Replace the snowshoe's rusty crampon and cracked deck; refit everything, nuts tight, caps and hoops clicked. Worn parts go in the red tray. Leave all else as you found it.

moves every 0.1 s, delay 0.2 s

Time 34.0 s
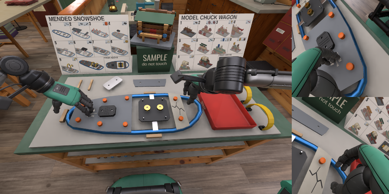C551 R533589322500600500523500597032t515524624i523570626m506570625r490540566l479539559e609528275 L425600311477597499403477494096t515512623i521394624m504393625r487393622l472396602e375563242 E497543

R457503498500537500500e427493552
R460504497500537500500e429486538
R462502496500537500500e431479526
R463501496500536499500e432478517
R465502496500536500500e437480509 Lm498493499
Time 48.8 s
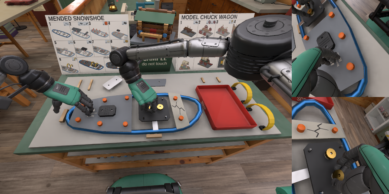C551 R498601318499600500583501445017t516530624i524561625m506563625r490542556l478542551e549529304 L425600311477597499403477494096t515512623i521394624m504393625r487393622l472396602e374562241 E497543

hold
Rt497517495i499493498m500491497
Rt499507498i499497499m500496499
R498500498500502500500t500499500i500501500m500501500
R498500499500505500500t500499500i500501500 Lm498496501
R498500499500522500500t500499500i500502500m500502500
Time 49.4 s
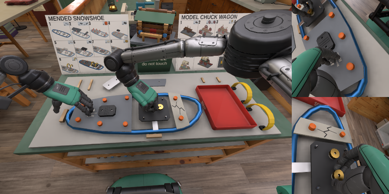C551 R498601318500600500587500450019t516529624i524562625m506564625r490542556l478542551e549529304 L425600311477597499403477494096t515512623i521394624m504394625r487393622l472396602e374562241 E497543

R498500500499541500500t499498500i500502500m500502500e509509501
R499501501499553500500t499495500i500505500m500505500r500500501l500500501
R499500502500556500500i499505500m500504500r500500503l501498503e527507499
R500501501500556500500t499497500i499505500r500499503l500499503
R500500501500556501500i500502500r500498506l500498505e540502495
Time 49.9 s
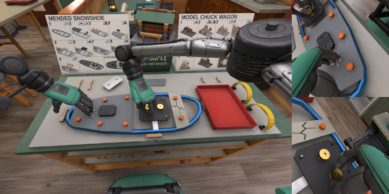C551 R497600318500600500535500406029t516524624i524568625m506569625r490542557l478541552e555533304 L425600311477597499403477494096t515512623i521394624m504393625r487393622l472396602e374562241 E497543

R500501501500556501500t499500500l500499504
R501500501500557500500i500499500r500500504l500500503e549497487 Lm499497500
R501501501499557501500r500500502l501500502
R500500501500556501500r500500502e548492480
R500501501500556501500
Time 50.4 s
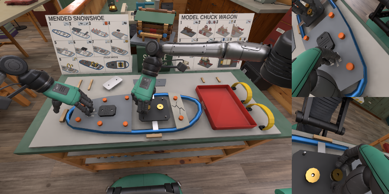C551 R498601318501600500440500420031t515523624i524570625m506570625r490541564l478540558e578533299 L425600311477597499403477494096t515512623i521394624m504393625r487393622l472396602e374562241 E497543

R500500501500555501500r500500502l500500501e535482479
R500500500500549501500
R500499501501542500500e512467487
R500500501501537500500e499459491 Le501501502
R499499501501532500500
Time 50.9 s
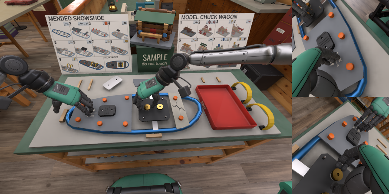C551 R498601318500600500400500497031t515524624i523570625m506570625r490540566l478539559e593523290 L425600311477597499403477494096t515512623i521394624m504394625r487393622l472396602e374562241 E497543

R500500500500528500500e487463496 Lm500497501
R500500500499525500500e496484497
R499501500499525500500e507507499 Lm500497502
R499502500500531500500e515533502
R499501501500542499500e509542506
